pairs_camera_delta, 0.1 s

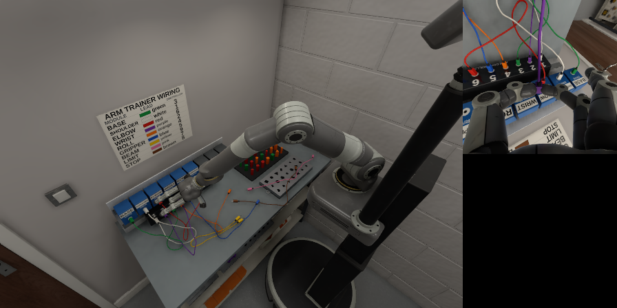R -257 223 1034, -64 54 55, -59 12 -80, 6, tips 0 -18 156, 30 94 176, 0 12 160, -30 95 176. Base. Camera 1084, -2 -74 -67

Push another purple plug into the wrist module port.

position x=-15 y=-6 z=+40 rotation rx=-2.6 ry=+3.4 rz=+4.6 grip=-6 thumb thumb_x=+0 thumb_y=+15 thumb_z=-8 index index_x=+0 index_y=+0 index_z=+0 middle middle_x=+0 middle_y=-27 middle_z=-19 ring ring_x=+0 ring_y=-1 ring_z=+0
